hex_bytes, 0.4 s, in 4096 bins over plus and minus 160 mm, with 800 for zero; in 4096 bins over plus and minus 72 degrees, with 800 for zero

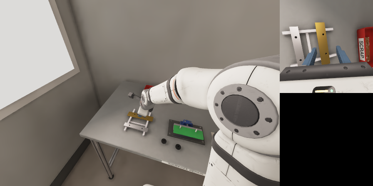R 10 501 482, -17 87 46, 33 -39 86, 56. Camera 590, 0 60 80, 100 0 0

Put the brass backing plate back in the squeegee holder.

7FF7F592A9327127FE7E8
